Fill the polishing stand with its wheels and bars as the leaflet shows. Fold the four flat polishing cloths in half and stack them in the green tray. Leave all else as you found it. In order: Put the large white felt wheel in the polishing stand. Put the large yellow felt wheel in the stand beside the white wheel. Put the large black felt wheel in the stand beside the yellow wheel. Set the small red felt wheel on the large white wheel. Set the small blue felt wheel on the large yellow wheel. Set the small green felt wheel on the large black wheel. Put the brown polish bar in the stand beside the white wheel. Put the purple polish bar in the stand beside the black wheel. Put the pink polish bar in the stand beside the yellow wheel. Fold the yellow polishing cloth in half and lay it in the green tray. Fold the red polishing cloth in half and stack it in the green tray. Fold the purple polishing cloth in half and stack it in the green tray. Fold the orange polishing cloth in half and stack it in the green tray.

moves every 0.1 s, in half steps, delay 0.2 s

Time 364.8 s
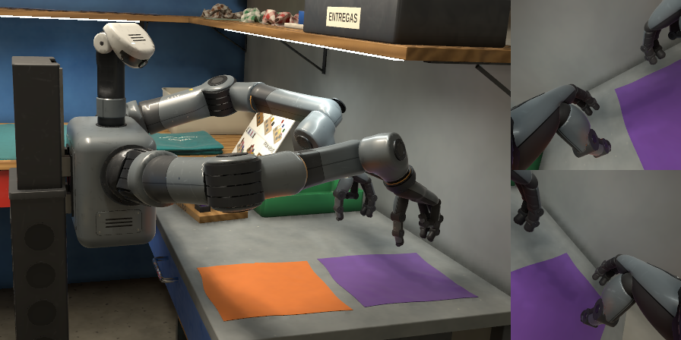C513 R588609576506600496586497551061t517508624i527585624m506585625r487540567e494565509 L563609616505600495413502451060t517492623i527415625m506415624r487460567e480552675

R502516452502514504500 L524518465502512502500
R500516464500512502500 L521518472502510500500
R499518472502510502500 L517518478502508500500
R496518479502508502500 L514518486502508500500
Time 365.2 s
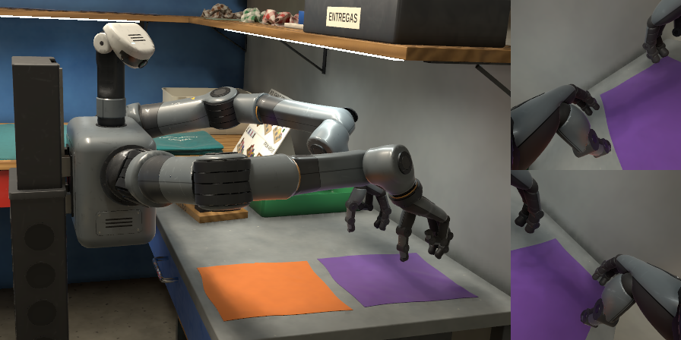C513 R589613562502600497592499540061t517508624i527585624m506585625r487540567e489564506 L569613606502600497408500461060t517492623i527415625m506415624r487460567e482558663

R496518485502508502500 L511520489502506500500
R497522488500508500500 L509522493500506500500
R497524488500506500500 L509524493500506500500
R497526490502506502500 L509526493502504500500
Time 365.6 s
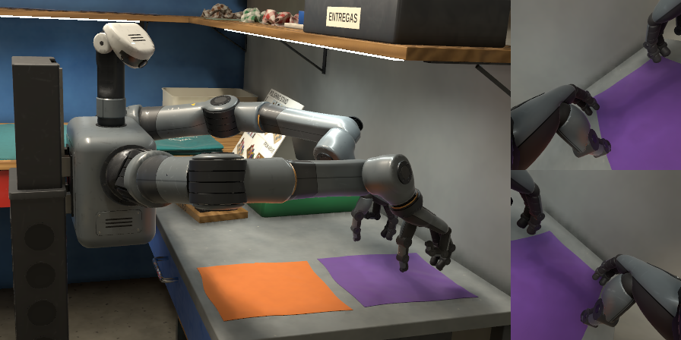C513 R588617558501600499594500534061t517508624i527585624m506585625r487540567e487564505 L572618603501600499406500466060t517492623i527415625m506415624r487460567e483562657

R497526492 L507526495502504500500
R499526494500504500500 L504524497
R498522496 L504522498500502500500
R498516498500502500500 L502518498
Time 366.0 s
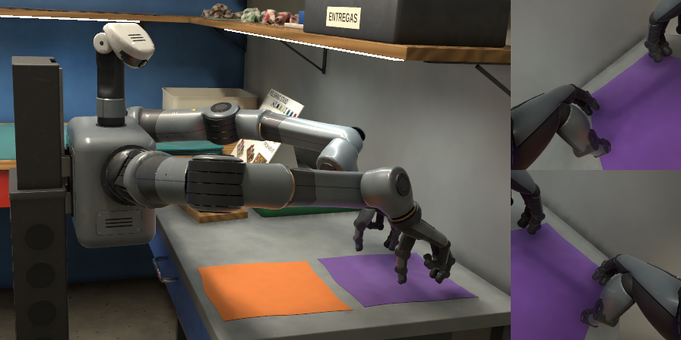C513 R588623556500600499595500530061t517508624i527585624m506585625r487540567e486564504 L574623602500600500405500470060t517492623i527415625m506415624r487460567e483566654

R498512500 L500512498
L500506500
R500502500
hold
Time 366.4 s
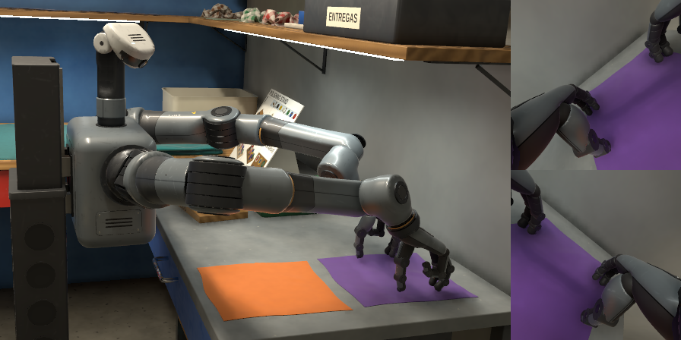C513 R587627556500600499596500529061t517508624i527585624m506585625r487540567e486565504 L574627601500600500404500471060t517492623i527415625m506415624r487460567e483569653

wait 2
R500502500 L500502500
R500504502 L500504502
R500506500 L500504502
R500506500 L500504500
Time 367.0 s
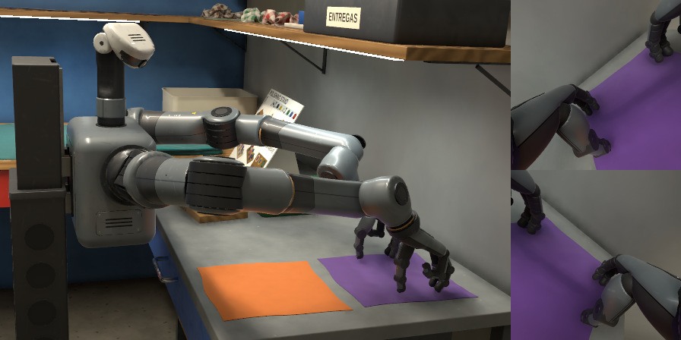C513 R587627555500600499596500529061t517508624i527585624m506585625r487540567e486565504 L574627601500600500404500470060t517492623i527415625m506415624r487460567e483569653

R500506500 L498506500
R500506500 L498506500
R498506500 L500504500
R498506500 L500506500
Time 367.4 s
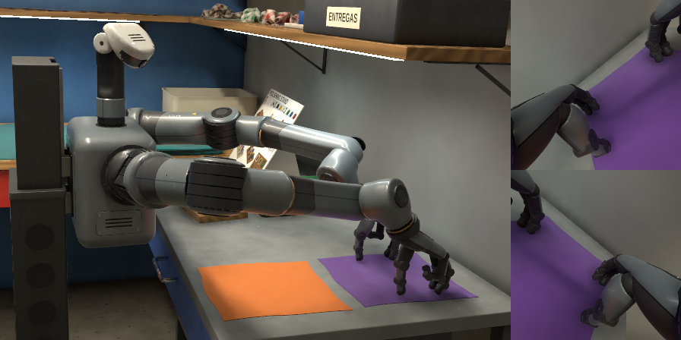C513 R587628555500600499596500529061t517508624i527585624m506585625r487540567e487566504 L574629601500600500404500470060t517492623i527415625m506415624r487460567e483569653

R500506500
R500508500
R500510500 L500506500m500499501
hold
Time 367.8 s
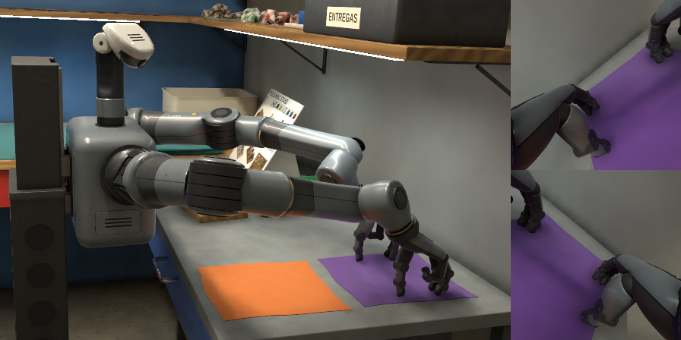C513 R587629555500600499596500529061t517508624i527585624m506585625r487540567e487566504 L574629601501600500404501470060t517492623i527415625m506415624r487460567e483569653

hold
Rt500505500i499495500m500495500 Lt500494500i500504499m500505500
Li500504500
R500508500i499495500 Li500505500
Ri500495500m500499500 L500508500t500496500i500505500m500505500
Rt500505500i500495500 Lt500496500i500505500m500501500
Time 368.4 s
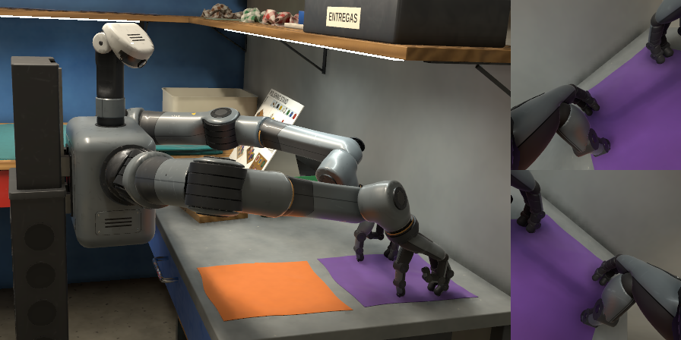C513 R587629555501600499596500529059t517508624i527582624m506585625r487540567e487566504 L574629601501600500404501471055t517488623i527417624m506416624r487460567e483569653

Ri500495500 L498506500i500505500
Rt500505500i500495500 Lt500496500i500505500
Ri500496500m500499500 Lt500496500i500505500m500500501
Rt500505500i500495500 L500508500t500496500i500505500
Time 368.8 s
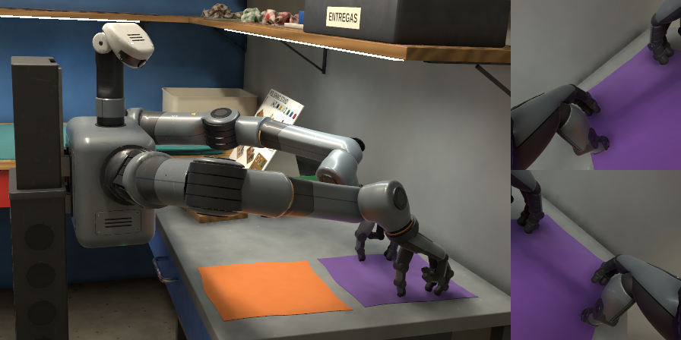C513 R587629555500600499596500529055t517510624i526576625m506585625r487540567e487566504 L574629601501600500404501471050t516486624i526423625m506416624r487460567e483570653

Ri500496500 Lt500496500i500505500
Rt500501500i500496500m500499500 Lt500496500i500505500
Ri500495500 L500506500t500496500i500505500
Lt500496500i500505500
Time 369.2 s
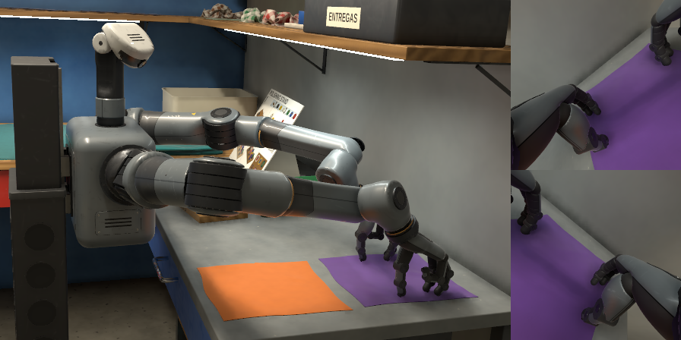C513 R587629555500600499596500529051t517511624i526571625m506586624r487540567e487566504 L574629601501600500404501471044t516483624i526428625m506416625r487460567e483569653

Ri499495500 L500508500t500496500i500505500
R500510500t500501500i499494500m500501500 Lt500496500i500505500
Ri500496500 Lt500496500i499506500
Rt500505500i500497499m500498500r500500499 L500506500t500495500i499506500
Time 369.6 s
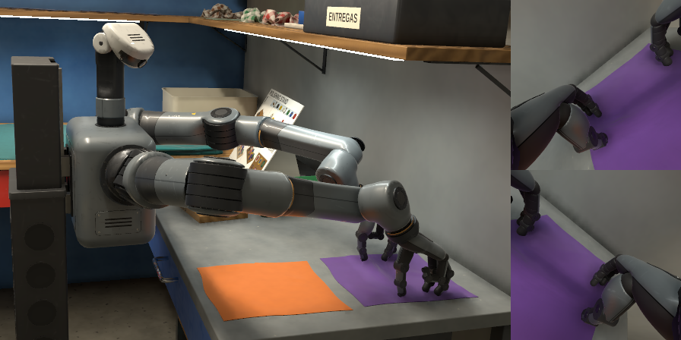C513 R587629556501600500596500529051t517510624i526569625m506585624r487540567e487566504 L574629601501600500404501471038t516480624i525434625m506416625r487460567e483569653

R498510500t501510499i500495498m500495499r500500497 Lt500495500i499506500
Rt501512499i499494498m500494499 L500508500t500495500i499507500
Ri499493498r500500497 Lt500495500i499508499
Rt501511499i500495499m500496500r500500497 Lt500495500i500504499
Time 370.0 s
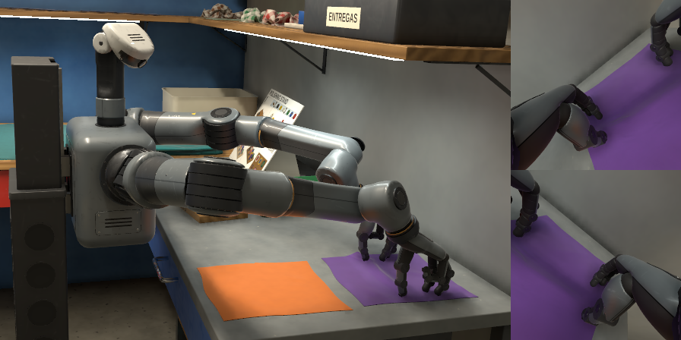C513 R587629556501600500596499529048t516512624i525568625m506584624r487540566e487566504 L574629601501600500404501470032t516476624i525439625m506416625r487460567e483569653

Rt501510499i500497500r500500497 L500508500t500494499m500500499
Rt501510499i500498500m500497500r500500497 Lt500494499
R504506500t501510499i500497500m500497500r500500497 Lt500493499
Ri500497500m500496500 Lt501497499i500502499
